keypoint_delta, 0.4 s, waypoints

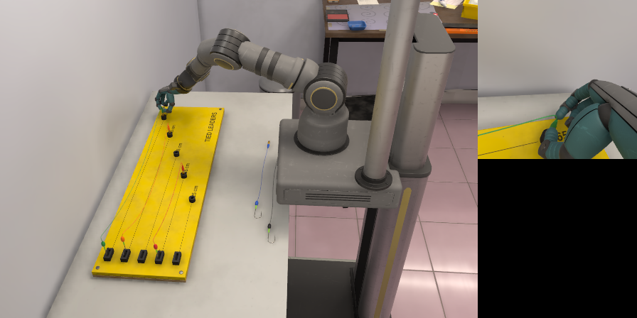R -298 885 1375, -32 90 -29, -67 1 74, 7, tips 15 25 90, 15 54 92, 5 36 62. Base. Camera 935, -3 63 78, 100 4 0

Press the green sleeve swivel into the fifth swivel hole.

R485489487533516525526516531t500500500i500500500m500500500 B500500500
